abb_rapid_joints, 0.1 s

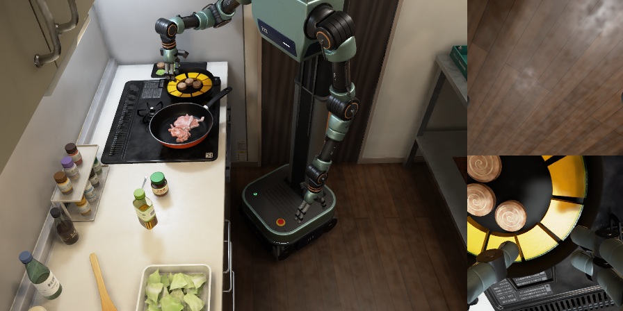R joints -1 47 115 50 -106 -24, 395 -395 1010, 0 0 -100, 73 68 -1, 43, tips 0 -31 145, 12 29 147, -12 29 147. L joints -17 6 43 0 -20 0, 140 316 554, 10 9 -99, -99 4 -9, 126, tips 0 75 145, 12 -74 147, -12 -74 147. Torso joints 847. Base. Camera 971 1081 2063, -35 -60 -72, -84 54 -5
T_ROB_R: MoveAbsJ [-1.2,47.2,115.3,49.6,-106.0,-24.1], vmax, fine, tool0;
T_ROB_R: g_MoveTo 43.3;
T_ROB_R: Set_thumb [0.0,-31.0,145.5];
T_ROB_R: Set_index [11.5,29.4,146.9];
T_ROB_R: Set_middle [-11.5,29.5,146.5];
T_ROB_L: MoveAbsJ [-17.0,5.7,42.8,-0.4,-20.3,0.5], vmax, fine, tool0;
T_ROB_L: g_MoveTo 126.1;
T_ROB_L: Set_thumb [0.0,75.1,145.5];
T_ROB_L: Set_index [11.5,-74.1,146.5];
T_ROB_L: Set_middle [-11.5,-74.1,146.5];
Set_torso [847.0];
Set_base [0.0,0.0,0.0];

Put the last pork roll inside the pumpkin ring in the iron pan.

T_ROB_R: MoveAbsJ [-0.8,51.5,109.2,53.1,-102.8,-20.4], vmax, fine, tool0;
T_ROB_R: g_MoveTo 43.6;
T_ROB_R: Set_thumb [0.0,-30.6,145.5];
T_ROB_R: Set_index [11.5,29.6,146.9];
T_ROB_R: Set_middle [-11.5,29.1,146.5];
Set_base [0.2,0.1,0.0];
